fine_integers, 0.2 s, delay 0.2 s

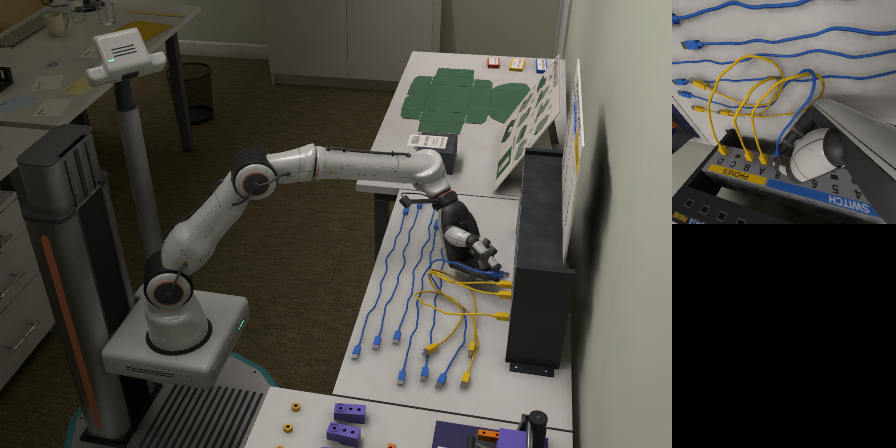R 834 85 85, 77 -63 -3, -2 3 -100, 0, tips 22 53 176, 23 81 179, 9 64 89, -14 61 79, -31 60 72. Base. Camera 867 -1349 1144, -22 80 -55, 97 25 -3
83375,8531,8481,-8068,17289,-16616,0,2237,5282,17645,2268,8111,17888,936,6372,8860,-1409,6070,7933,-3107,5967,7201,0,0,0

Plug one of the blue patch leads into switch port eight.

84609,8571,8498,-8213,17400,-16430,0,2337,6206,17358,2465,7092,17566,928,6363,8871,-1474,6032,7971,-3040,5938,7228,7,9,0
